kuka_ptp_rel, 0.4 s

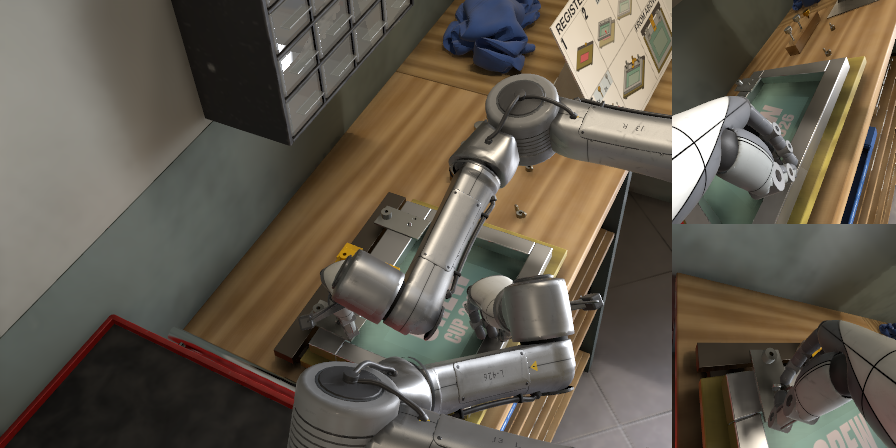R joints 84 26 -85 97 58 -103 134, 663 -13 878, 0 0 -100, 70 -72 0, 2, tips 18 39 121, 19 65 124, 7 48 69, -11 45 62. L joints 94 33 -106 136 30 -63 102, 435 -84 877, 1 -1 -100, -74 67 -1, 0, tips 18 -46 132, 24 -57 134, 6 -57 134, -11 -61 131. Torso joints 654. Base. Camera 222 631 1926, 38 -57 -73, -88 -45 -11

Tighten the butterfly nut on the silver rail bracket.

R: PTP_REL {A1 4.33, A2 2.39, A3 -2.29, A4 2.90, A5 3.13, A6 2.85, A7 -0.85}
R: GRIP(15.0)
R: SET_thumb({thumb_x -2.3, thumb_y -11.1, thumb_z 0.0})
R: SET_index({index_x -1.3, index_y 10.7, index_z -0.7})
R: SET_middle({middle_x 0.0, middle_y 0.0, middle_z 6.0})
R: SET_ring({ring_x 0.0, ring_y -1.1, ring_z 6.0})
L: PTP_REL {A1 0.05, A2 0.00, A3 0.03, A4 0.03, A5 0.06, A6 -0.02, A7 0.01}
L: SET_thumb({thumb_x -1.1, thumb_y 3.6, thumb_z 1.0})
L: SET_index({index_x 0.1, index_y -2.1, index_z 0.0})
L: SET_middle({middle_x 0.1, middle_y -1.8, middle_z 0.9})
